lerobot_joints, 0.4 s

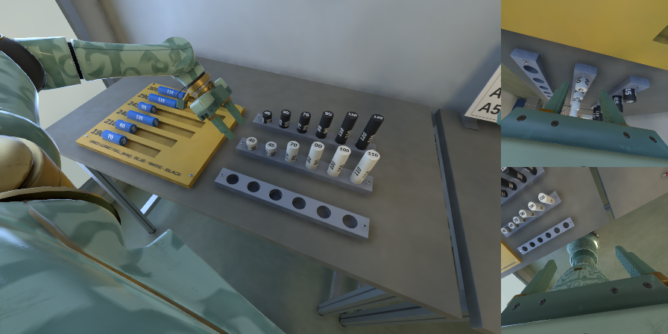R joints 139 29 -93 101 -95 123 -148, 399 -100 354, 0 0 -100, 0 -100 0, 110. L joints 93 79 -98 97 145 -69 -54, 473 354 71, 16 -62 -77, 97 25 0, 56. Torso joints 287. Base. Head 38 52. Camera 146 46 465, 49 38 -79, 61 -79 0
{"right_j1.pos": 139.4, "right_j2.pos": 28.5, "right_j3.pos": -92.8, "right_j4.pos": 100.6, "right_j5.pos": -95.0, "right_j6.pos": 123.2, "right_j7.pos": -148.4, "right_grip.pos": 100, "left_j1.pos": 93.2, "left_j2.pos": 79.3, "left_j3.pos": -98.1, "left_j4.pos": 97.0, "left_j5.pos": 145.2, "left_j6.pos": -68.6, "left_j7.pos": -54.3, "left_grip.pos": 51, "t1.pos": 286.6, "forward.pos": 0.0, "left.pos": 0.0, "turn_left.pos": 0.0, "pan.pos": 37.9, "tilt.pos": 51.9}

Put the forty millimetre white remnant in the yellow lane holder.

{"right_j1.pos": 139.4, "right_j2.pos": 28.5, "right_j3.pos": -92.8, "right_j4.pos": 100.6, "right_j5.pos": -95.0, "right_j6.pos": 123.2, "right_j7.pos": -148.4, "right_grip.pos": 100, "left_j1.pos": 90.2, "left_j2.pos": 78.6, "left_j3.pos": -97.7, "left_j4.pos": 97.3, "left_j5.pos": 148.0, "left_j6.pos": -63.7, "left_j7.pos": -59.4, "left_grip.pos": 51, "t1.pos": 286.6, "forward.pos": 0.2, "left.pos": 0.2, "turn_left.pos": 0.0, "pan.pos": 37.8, "tilt.pos": 51.9}
